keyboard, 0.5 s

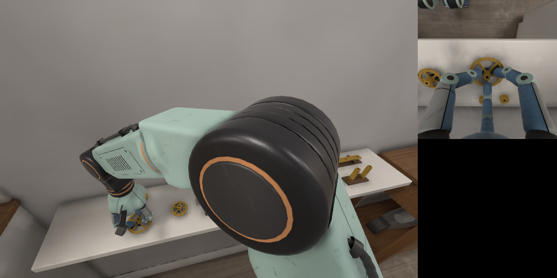R -212 526 273, 1 100 0, -96 1 29, 26, tips 0 -20 147, 19 11 146, -18 11 147. Base. Camera 558, 0 63 78, 100 0 0

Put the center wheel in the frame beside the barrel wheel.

> f4 x17 thumb 0 7 0 index -5 -3 0 middle 8 -5 0
